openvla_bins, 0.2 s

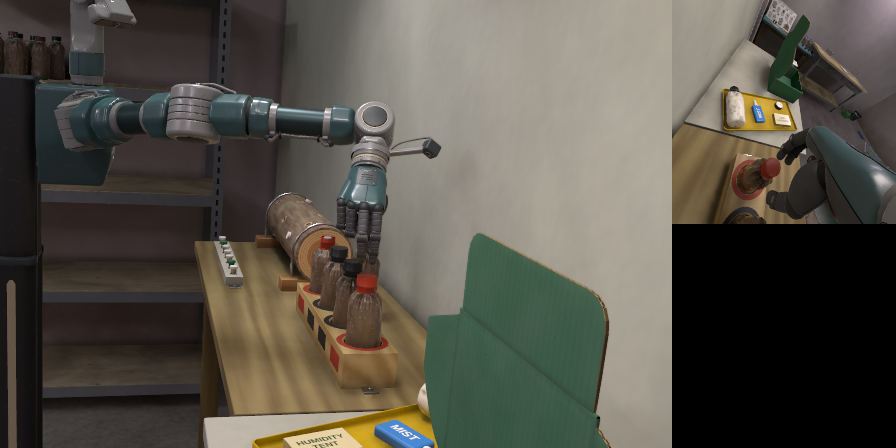R 54 45 1224, -7 98 19, -13 18 -98, 43, tips 15 14 125, 24 72 126, 6 73 125, -10 40 66, -21 39 60. Base. Camera 489, 7 -98 -20

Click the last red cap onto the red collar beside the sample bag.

122 117 154 124 148 130 99 128 129 128 128 128 128 128 128 128 128 128 128 128 128 128 128 128 128
